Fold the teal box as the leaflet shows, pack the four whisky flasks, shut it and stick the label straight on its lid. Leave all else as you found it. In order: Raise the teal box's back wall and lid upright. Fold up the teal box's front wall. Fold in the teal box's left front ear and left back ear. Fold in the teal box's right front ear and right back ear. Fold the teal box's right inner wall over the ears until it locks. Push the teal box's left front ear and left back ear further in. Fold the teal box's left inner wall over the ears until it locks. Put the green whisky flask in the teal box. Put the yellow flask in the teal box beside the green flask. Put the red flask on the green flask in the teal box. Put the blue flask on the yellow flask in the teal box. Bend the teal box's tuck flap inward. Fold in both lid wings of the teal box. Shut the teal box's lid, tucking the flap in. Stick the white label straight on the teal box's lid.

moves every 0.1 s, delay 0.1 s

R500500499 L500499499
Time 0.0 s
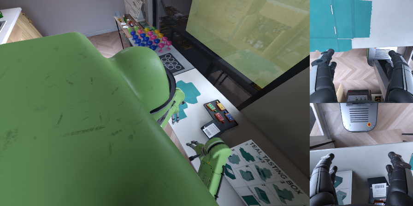C559 R564678263500600500463500593126t518426647i518574647m482574647r482426647e532631195 L532685336500600500537500407126t518574647i518426647m482426647r482574647e488632274 E568559

B499502500
B497507501
R499499500 B494514501
B491522502
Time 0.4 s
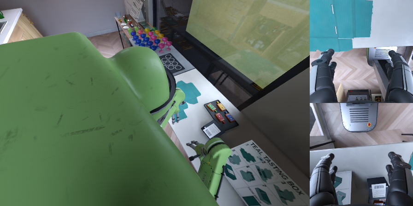C559 R564679263499600500463500593126t518426647i518574647m482574647r482426647e531631195 L532685337500600500537500407126t518574647i518426647m482426647r482574647e487632275 E568559

B488529502
L496501503 B485535503
B482540503
B480545503
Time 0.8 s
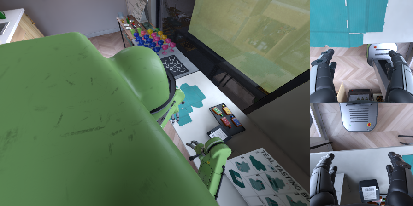C559 R564678263500600500463500593126t518426647i518574647m482574647r482426647e533631193 L532685336500600500537500407126t518574647i518426647m482426647r482574647e489632273 E568559

B478550504
B477554505
B475557505
B474559504
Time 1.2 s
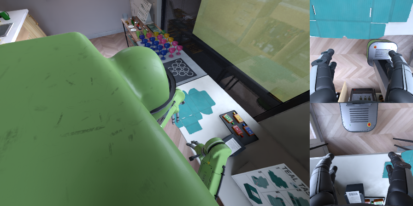C559 R564678263500600500463500593126t518426647i518574647m482574647r482426647e534631193 L532685336500600500537500407126t518574647i518426647m482426647r482574647e490632272 E568559

B473562504
B473563505
B473563505
B473562505
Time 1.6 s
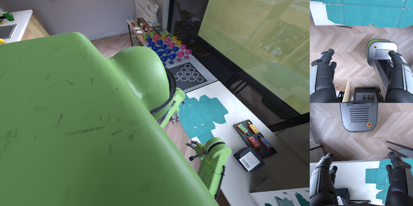C559 R565678263500600500463500593126t518426647i518574647m482574647r482426647e535631192 L532685336500600500537500407126t518574647i518426647m482426647r482574647e490632271 E568559

B473560505
B475558505
B476555504
B478551504
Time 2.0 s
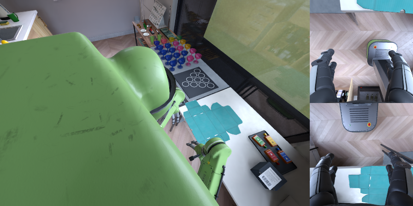C559 R565678263500600500463500593126t518426647i518574647m482574647r482426647e535631192 L532685336500600500537500407126t518574647i518426647m482426647r482574647e491632271 E568559

B480546504
B482541503
R501500498 B484536503
B487530502
